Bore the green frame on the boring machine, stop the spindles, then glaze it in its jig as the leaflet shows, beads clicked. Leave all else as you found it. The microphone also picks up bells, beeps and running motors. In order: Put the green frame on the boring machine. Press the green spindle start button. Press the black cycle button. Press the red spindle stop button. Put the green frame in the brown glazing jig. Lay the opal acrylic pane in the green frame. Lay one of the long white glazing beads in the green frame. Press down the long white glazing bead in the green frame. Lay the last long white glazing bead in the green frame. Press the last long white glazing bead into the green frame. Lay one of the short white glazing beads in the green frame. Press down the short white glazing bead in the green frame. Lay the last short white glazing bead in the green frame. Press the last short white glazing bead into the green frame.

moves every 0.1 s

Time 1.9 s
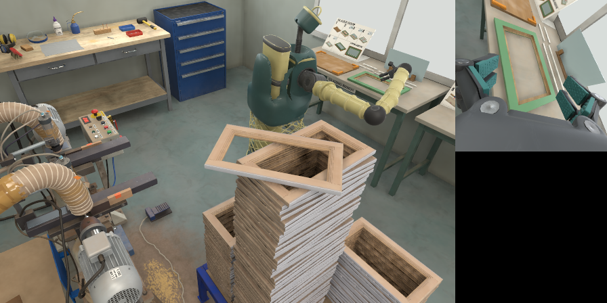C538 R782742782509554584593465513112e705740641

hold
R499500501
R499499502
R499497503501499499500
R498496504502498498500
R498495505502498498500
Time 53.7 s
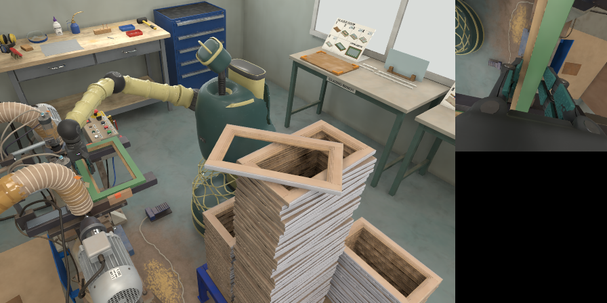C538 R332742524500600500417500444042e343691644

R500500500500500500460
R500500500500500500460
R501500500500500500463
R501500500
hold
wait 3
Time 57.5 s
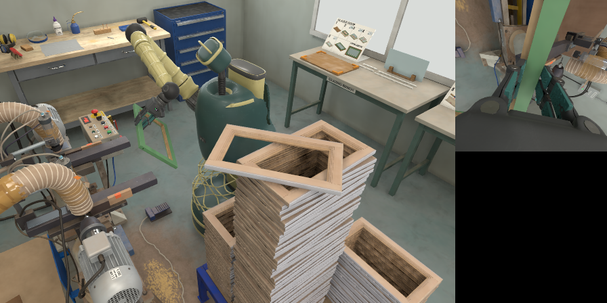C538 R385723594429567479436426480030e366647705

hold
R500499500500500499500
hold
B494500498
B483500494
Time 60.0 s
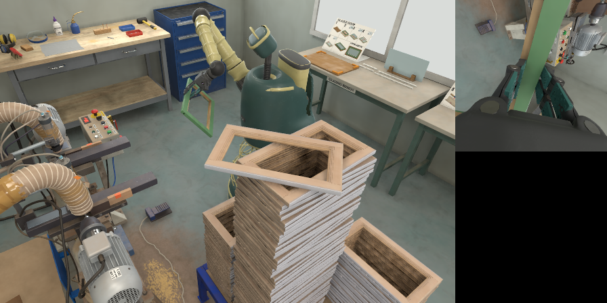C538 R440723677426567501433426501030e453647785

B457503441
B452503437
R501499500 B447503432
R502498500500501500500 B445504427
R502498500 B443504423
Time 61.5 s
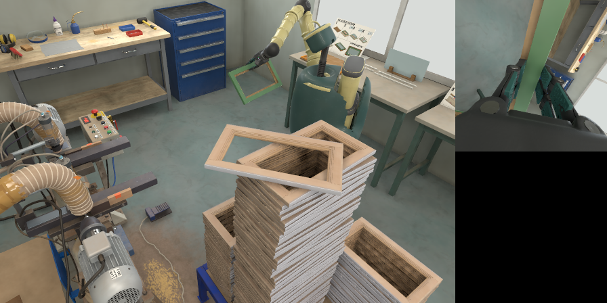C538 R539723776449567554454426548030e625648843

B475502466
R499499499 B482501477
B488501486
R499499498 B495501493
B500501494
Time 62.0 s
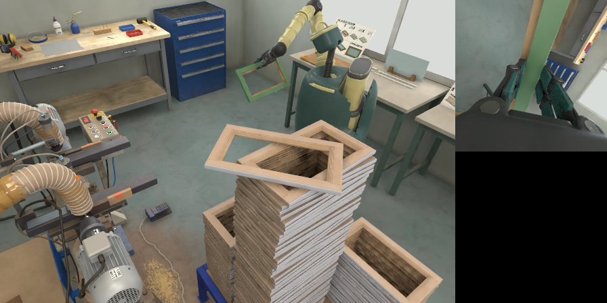C538 R550723779452567557457426551030e644647840

R499499499 B503501489
B505501482
B507501475
R501499501 B509501469
B511501463
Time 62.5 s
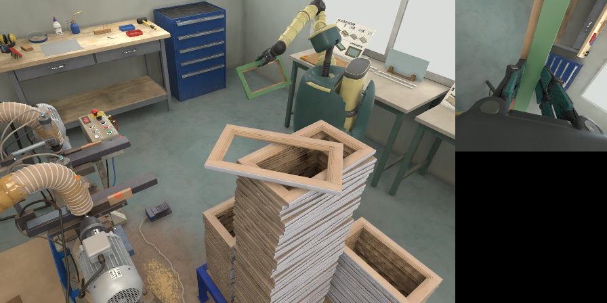C538 R553723789457567561461426554030e650647842

B512500456
B514500450
B515500446
B517500439
B518500434
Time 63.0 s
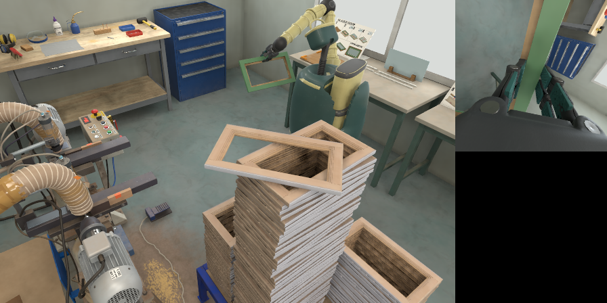C538 R564723812469567568472426561030e668647845

B519499429
R501498499 B521499424
B522499421
R500499500 B523499417
B524498413
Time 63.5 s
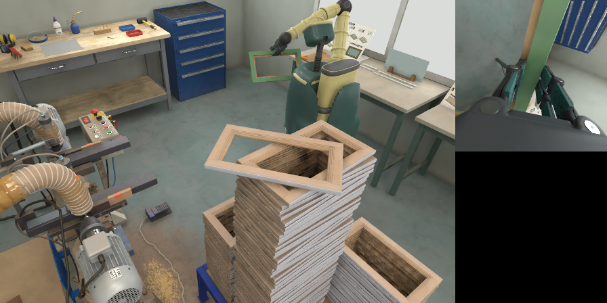C538 R587723840488567574489426566030e696647844

B524498410
B525498409
B525498409
R500499499 B525498409
B526497407
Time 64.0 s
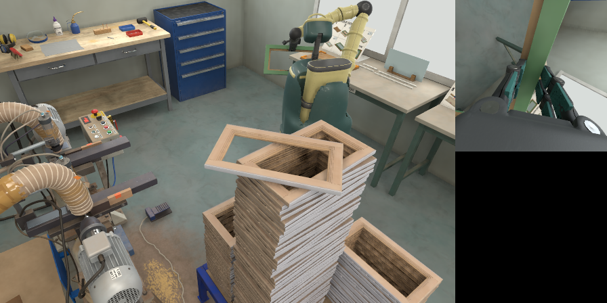C538 R623723863512567573511426566030e728648833

B525497408
R500498499 B525497411
B525497415
B524497416
B523497419
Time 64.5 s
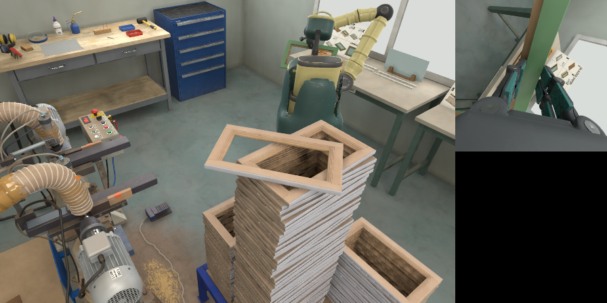C538 R665723873535567566531426559030e754648811

B523497424
B521498429
B520498433
B519498437
B517498442
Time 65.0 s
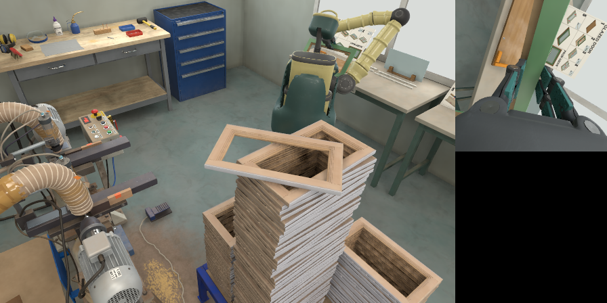C538 R700723872551567554546426549030e771648788

R498499500 B516498448
B515498453
B513498458
B510499464
B509499470
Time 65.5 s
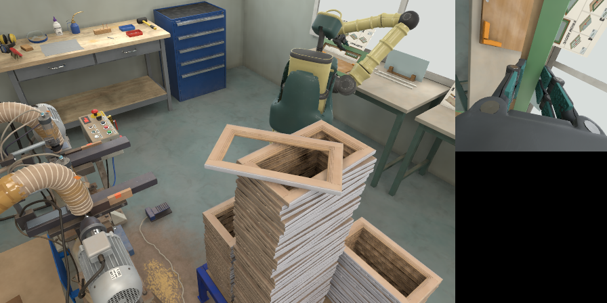C538 R721723866559567545553426541030e778647771

B508499475
B505499482
R498498500 B503499488
hold
hold
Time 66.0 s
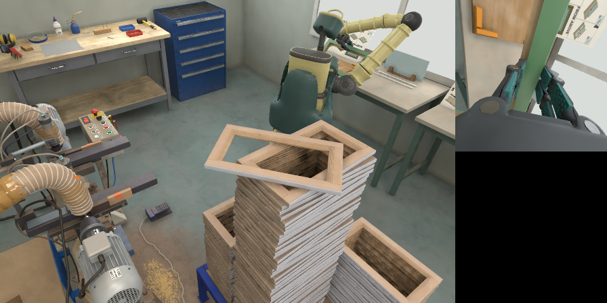C538 R727723864561567542555426538030e779647765

hold
hold
R499499509 B500500500
R498499520
R498500531
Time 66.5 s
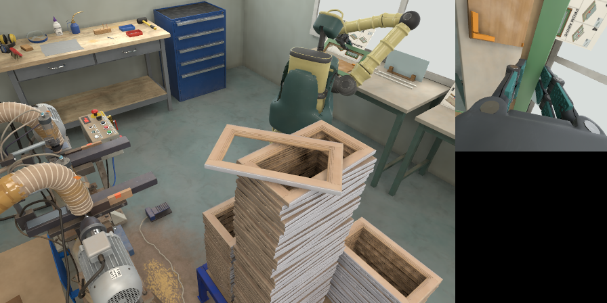C538 R727723870561567542555426538030e778647768

R497499538500500501500
R497500546501500502500
R497500551
R497500553e490507540
R496500554501499501500e490509540
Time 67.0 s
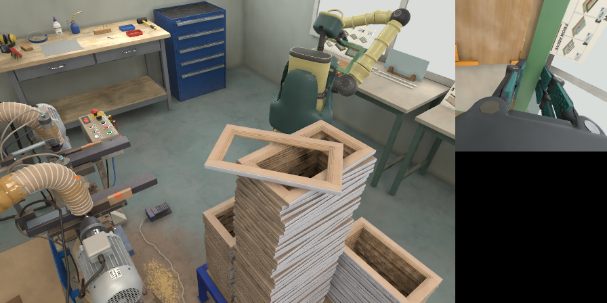C538 R726724897561567542556426537030e772648788

R496500555501499502500e488509539
R497500554501500502500e487510537
R497500553e487511536
R496501551501499501500
R496506544
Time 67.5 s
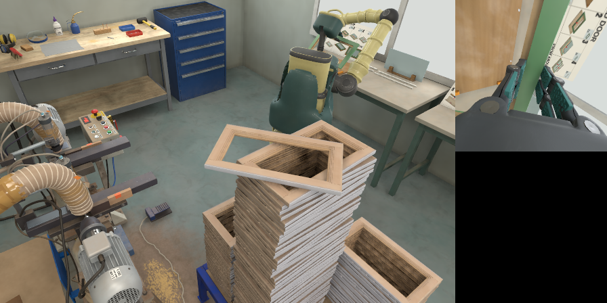C538 R725725924560568542557426536030e764654809

R496511533501499501500
R497514520500499502500
R498514510
R502511502499500502500
R505509498498500503500
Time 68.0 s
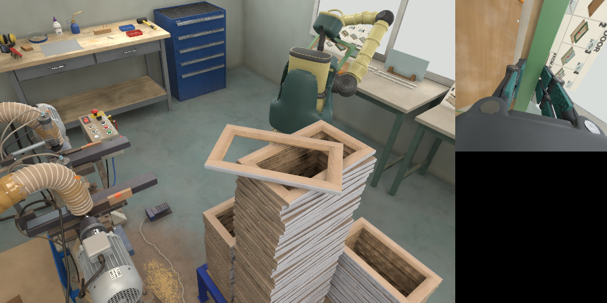C538 R725733934559569543559428536030e762659818

R506509499497500503500
R505511502496500502500
R503513506495500503500
R505515508494500505500
R510518510493499508500
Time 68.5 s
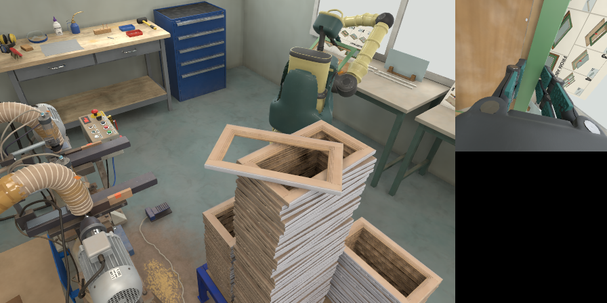C538 R728741937554576536563436543030e765664822

R513521511493499511500
R515525510492499514500
R515527509491500515500
R513528508489500515500
R510529508489500515500
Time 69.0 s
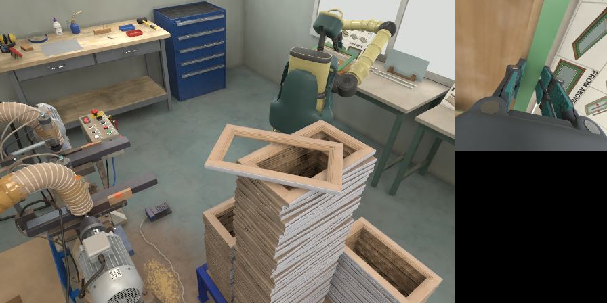C538 R735755942530593521577463553030e776679826

R509531506490500515500
R508530504490501514500
R504526503491500512500
R502521501493500510500
R501517500495501507500
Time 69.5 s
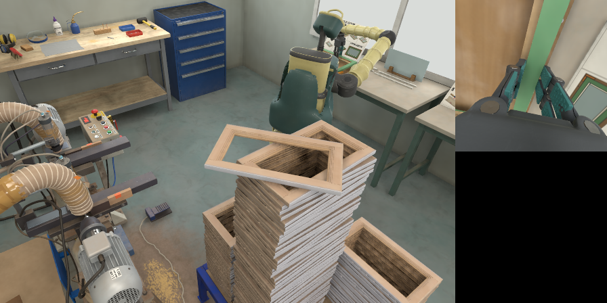C538 R739770945507600505582492556030e783696832

R500514499496501506500
R500512499496501505500
R499510498497501504500
R499505498
hold
